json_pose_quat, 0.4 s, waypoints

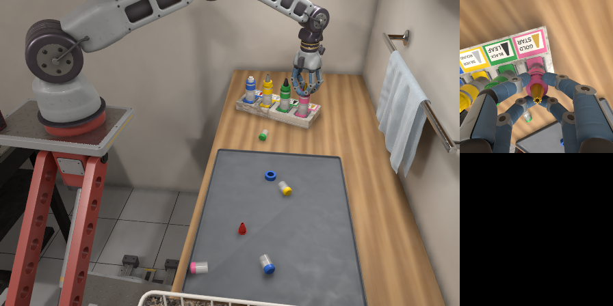R 611 -616 132, 0 0 -100, -52 -86 0, 15, tips 19 -15 146, 18 16 145, -18 6 146, -18 -5 145. Base. Camera -582 -596 739, 78 17 -60, 20 -98 -1
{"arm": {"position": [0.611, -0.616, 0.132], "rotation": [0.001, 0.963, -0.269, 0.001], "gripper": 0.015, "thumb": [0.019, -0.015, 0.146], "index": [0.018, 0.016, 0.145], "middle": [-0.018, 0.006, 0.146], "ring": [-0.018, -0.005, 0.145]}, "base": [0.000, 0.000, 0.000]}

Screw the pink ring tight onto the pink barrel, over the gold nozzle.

{"arm": {"position": [0.612, -0.614, 0.131], "rotation": [0.000, 0.858, -0.513, 0.000], "gripper": 0.000, "thumb": [0.019, -0.004, 0.141], "index": [0.018, 0.000, 0.139], "middle": [-0.018, -0.011, 0.137], "ring": [-0.018, 0.011, 0.137]}}
